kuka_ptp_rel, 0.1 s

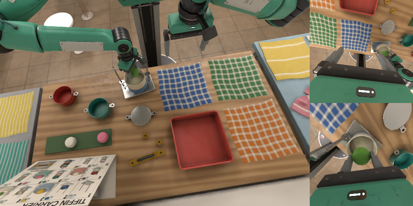R joints 90 35 -116 129 -108 70 37, 387 -122 150, 1 -1 -100, 87 -50 1, 55. L joints 77 28 -61 114 88 -115 82, 491 95 378, 0 0 -100, 0 -100 0, 110. Torso joints 743. Base. Camera 816 -29 763, -36 -1 -93, 14 99 -6

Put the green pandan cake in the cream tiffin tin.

R: PTP_REL {A1 -0.68, A2 -0.15, A3 -0.28, A4 -0.31, A5 -0.84, A6 -0.22, A7 0.18}
R: GRIP(52.7)
L: PTP_REL {A1 0.01, A2 0.02, A3 0.02, A4 0.10, A5 0.04, A6 -0.01, A7 0.08}
